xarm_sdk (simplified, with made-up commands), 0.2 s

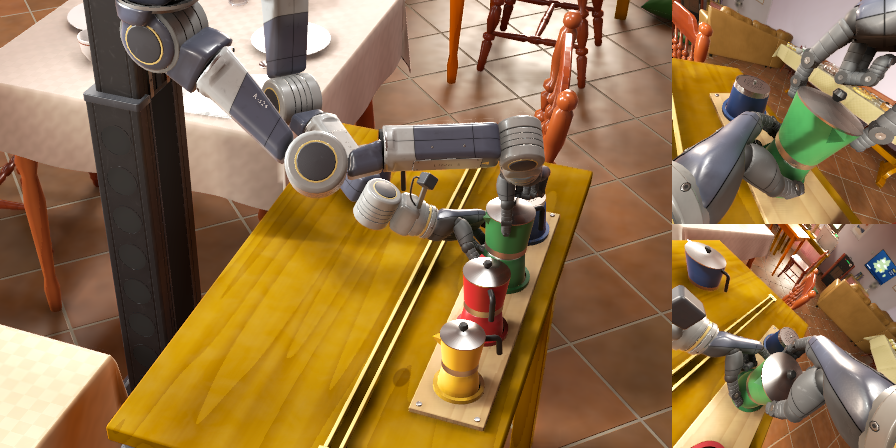R 588 -10 146, 1 1 -100, -9 100 1, 72, tips 15 5 124, 24 93 126, 6 93 125, -10 43 56, -22 42 51. L 584 -4 47, 82 -31 -48, -35 -94 0, 71, tips 15 0 124, 24 -85 125, 7 -87 125, -10 -40 66, -22 -39 59. Base. Camera 827 -1453 1159, -29 76 -59, 93 36 0
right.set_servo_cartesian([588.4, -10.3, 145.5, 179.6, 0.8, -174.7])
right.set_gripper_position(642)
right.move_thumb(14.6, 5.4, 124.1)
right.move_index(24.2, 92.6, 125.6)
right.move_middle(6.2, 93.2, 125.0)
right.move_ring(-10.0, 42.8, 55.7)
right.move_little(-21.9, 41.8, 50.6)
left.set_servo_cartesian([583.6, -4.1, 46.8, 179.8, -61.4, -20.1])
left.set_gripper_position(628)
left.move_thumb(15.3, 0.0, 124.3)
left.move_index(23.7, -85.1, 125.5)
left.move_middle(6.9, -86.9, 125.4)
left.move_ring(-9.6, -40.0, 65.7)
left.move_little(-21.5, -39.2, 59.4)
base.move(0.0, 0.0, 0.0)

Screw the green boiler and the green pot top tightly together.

right.set_servo_cartesian([587.5, -10.5, 146.7, 179.6, 0.8, -193.2])
right.set_gripper_position(508)
right.move_thumb(17.5, 50.5, 114.2)
right.move_index(22.6, 68.0, 124.6)
right.move_middle(5.6, 68.2, 121.0)
right.move_ring(-10.3, 42.2, 56.0)
right.move_little(-21.2, 41.0, 51.3)
left.set_servo_cartesian([583.5, -4.6, 46.8, 179.8, -61.4, -20.1])
left.set_gripper_position(510)
left.move_thumb(15.3, -15.0, 125.3)
left.move_index(23.7, -79.1, 125.5)
left.move_middle(5.9, -78.9, 124.4)
left.move_ring(-9.6, -40.0, 64.7)
left.move_little(-21.4, -39.0, 58.9)
base.move(0.0, -0.1, 0.0)
